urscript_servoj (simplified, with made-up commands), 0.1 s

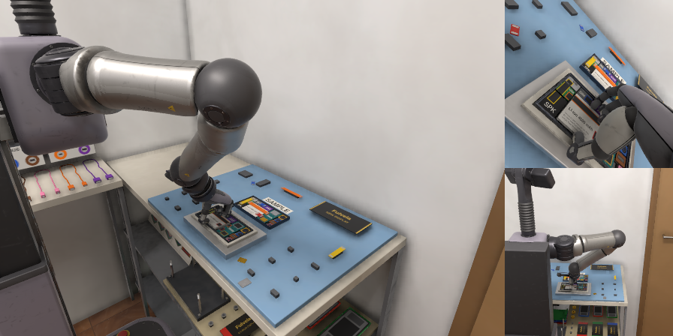R joints 99 64 25 138 1 53 -64, 315 -155 38, -8 12 -99, 100 1 -8, 27, tips 13 12 91, 13 67 92, 5 38 53, -8 36 47. Torso joints 796. Base. Camera -28 -756 486, 56 72 -40, 78 -62 -2
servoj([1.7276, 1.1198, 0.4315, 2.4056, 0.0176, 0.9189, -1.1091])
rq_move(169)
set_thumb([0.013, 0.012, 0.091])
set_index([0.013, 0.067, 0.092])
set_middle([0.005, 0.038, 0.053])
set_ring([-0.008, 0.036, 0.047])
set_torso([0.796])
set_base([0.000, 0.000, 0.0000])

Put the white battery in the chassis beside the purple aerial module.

servoj([1.7249, 1.1177, 0.4331, 2.4036, 0.0167, 0.9187, -1.1068])
rq_move(216)
set_thumb([0.013, 0.020, 0.089])
set_index([0.014, 0.057, 0.089])
set_ring([-0.008, 0.036, 0.048])
set_base([0.000, 0.000, 0.0001])
